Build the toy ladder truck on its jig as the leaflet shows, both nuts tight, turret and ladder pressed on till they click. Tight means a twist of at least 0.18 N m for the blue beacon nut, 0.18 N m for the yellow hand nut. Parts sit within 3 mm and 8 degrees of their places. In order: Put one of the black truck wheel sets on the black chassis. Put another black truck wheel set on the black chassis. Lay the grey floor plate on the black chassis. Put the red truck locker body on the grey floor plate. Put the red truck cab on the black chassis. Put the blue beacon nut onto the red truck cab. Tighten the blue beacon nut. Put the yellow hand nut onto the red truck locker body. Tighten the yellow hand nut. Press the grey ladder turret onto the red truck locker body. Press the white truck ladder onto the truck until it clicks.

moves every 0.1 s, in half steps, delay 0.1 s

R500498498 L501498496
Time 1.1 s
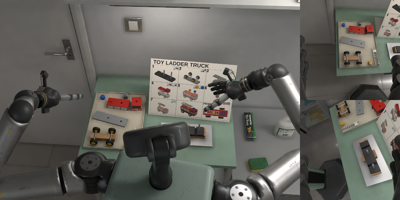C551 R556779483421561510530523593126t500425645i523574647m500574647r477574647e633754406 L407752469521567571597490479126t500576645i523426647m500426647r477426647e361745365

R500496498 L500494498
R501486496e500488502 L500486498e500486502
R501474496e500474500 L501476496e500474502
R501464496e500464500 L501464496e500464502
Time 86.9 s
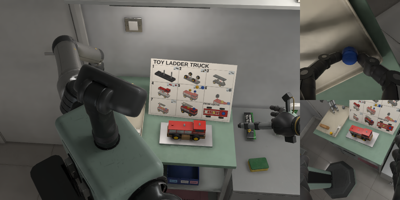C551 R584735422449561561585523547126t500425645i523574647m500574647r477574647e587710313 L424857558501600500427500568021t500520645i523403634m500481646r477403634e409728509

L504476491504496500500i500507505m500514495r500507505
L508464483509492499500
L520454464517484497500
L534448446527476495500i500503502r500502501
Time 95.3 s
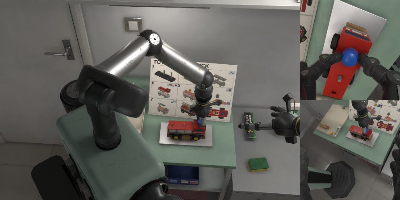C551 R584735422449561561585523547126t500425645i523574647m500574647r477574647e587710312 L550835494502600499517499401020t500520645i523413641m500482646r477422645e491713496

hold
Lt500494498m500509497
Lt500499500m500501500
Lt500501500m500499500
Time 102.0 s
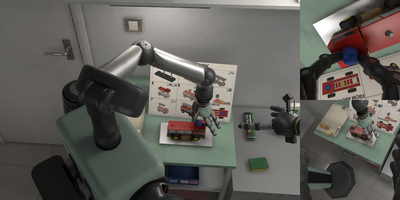C551 R584735422449561561585523547126t500425645i523574647m500574647r477574647e587710312 L549835494500600500430500571020t500520645i523413641m500482646r477413641e485727499

L494498499500612500500i500502501r500503501
L494498501500612500500i500504502r500501500e513470494
L494498501501610502500r500503501
L494498501499612503500i500504502r500504502
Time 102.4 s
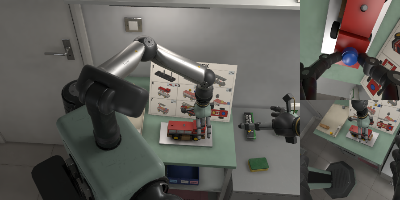C551 R584735422449561561585523547126t500425645i523574647m500574647r477574647e587710312 L549835493501600500507500600020t500520645i523415642m500482646r477417643e488721498

L494498501499610503500i500504502r500505502
L492498503499612503500
L492500503498612501500i500504502e510490494
L492500503500610500500e504502500
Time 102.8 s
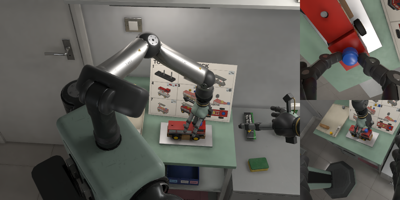C551 R585735422449561561585523547126t500425645i523574647m500574647r477574647e587710312 L549835493500600500579500562020t500520645i523419644m500482646r477422645e490716497

L492500503500612500500e504504500
L493500504499612503500e504506495
L495500503499612503500e506506494
L494500501499612503500e504506495
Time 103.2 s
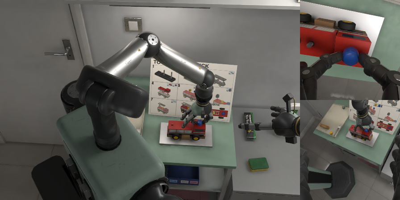C551 R584735422449561561585523547126t500425645i523574647m500574647r477574647e587711312 L549835494500600500598500481020t500521645i523421645m500483646r477422645e490716497

L494498501500610500500e503506501
L494500501498610501500e503508498
L494500501499608503500e507502493
L496500500501598502500
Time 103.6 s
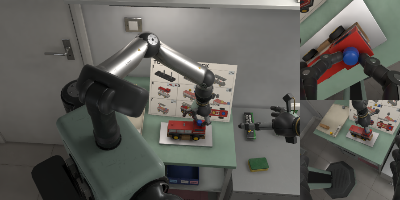C551 R584735422449561561585523547126t500425645i523574647m500574647r477574647e587710312 L549835494500600500552500415020t500521645i523421645m500483646r477422645e490716497

L496500500500580500500
L495498503500546500500
L495498503500514500500
hold
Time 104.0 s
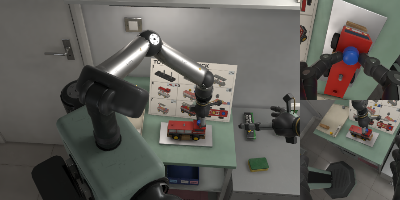C551 R584735422449561561585523547126t500425645i523574647m500574647r477574647e587711312 L549835494501600500516500401020t500521645i523421645m500483646r477422645e491714496

hold
Lt500490496i500501500m500514495
Lt500497499m500505499
Lt500501500i500499500m500499500
Li500499500
Lt500501500
Lm500499500
Lt500502500m500497500
Lt500505500i500493496m500494500r500492496
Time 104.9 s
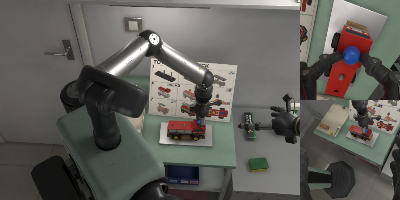C551 R584735422449561561585523547126t500425645i523574647m500574647r477574647e587711312 L549835494500600500516500401025t500524645i523420645m500481647r477422645e491714496

Lt500505500i500487492m500494500r500486492
L497498499t500505500i500483489r500486492
Lt500502500i500487491r500487491
Lt500499500i500489492r500490493
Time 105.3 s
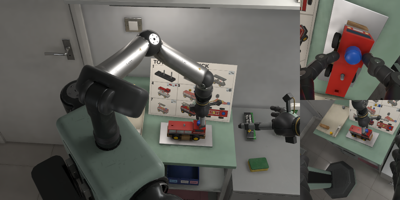C551 R584735422449561561585523547126t500425645i523574647m500574647r477574647e587711312 L549835494500600500517500401036t500529645i523407637m500475647r477410638e491714496

Li500493494r500492495
L497498499500494500500i500495496r500495497
L497498499500486500500r500495496
L497496499500466500500
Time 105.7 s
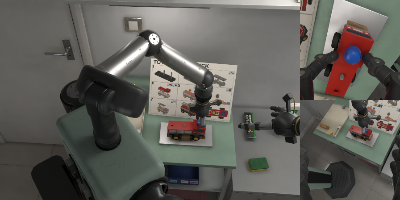C551 R584735422449561561585523547126t500425645i523574647m500574647r477574647e587711312 L549835494500600500522500402035t500528645i523398630m500475647r477400632e491714497

L497496499502442499500
L496498498502418499500r500496497
L495498496499400498500
L498498497501392497500
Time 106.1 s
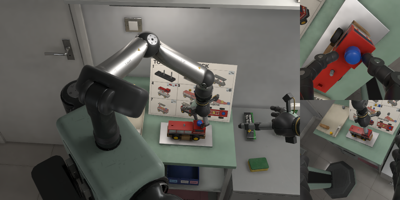C551 R584735422449561561585523547126t500425645i523574647m500574647r477574647e587711312 L549834494500600500573500431035t500528645i523398630m500475647r477398630e488719498

L499500498502390499500r500499499
L498500497500388500500
L496498498499388498500
L498498497502390499500
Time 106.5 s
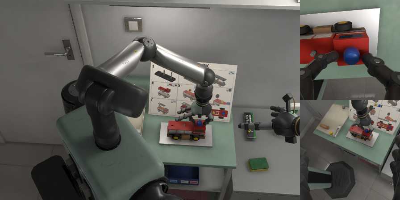C551 R584735422449561561585523547126t500425645i523574647m500574647r477574647e587711312 L549835494500600500600500508035t500528645i523398630m500475647r477397629e485725500

L498498497502390499500
L498498497502390499500
L497500499502388499500
L499500498499388498500
